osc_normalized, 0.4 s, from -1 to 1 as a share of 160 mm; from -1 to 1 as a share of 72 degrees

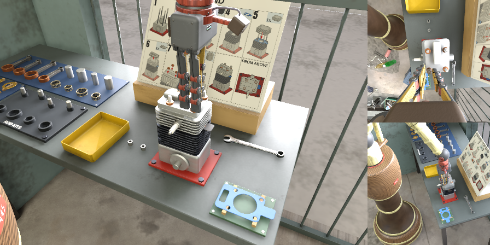R 571 124 225, 0 0 -100, 72 69 0, 20. Camera 403 -329 542, 24 75 -62, 95 -31 -1

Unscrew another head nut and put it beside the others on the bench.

[0.003, -0.002, 0.003, -0.001, 0.000, -0.700, 0.70]
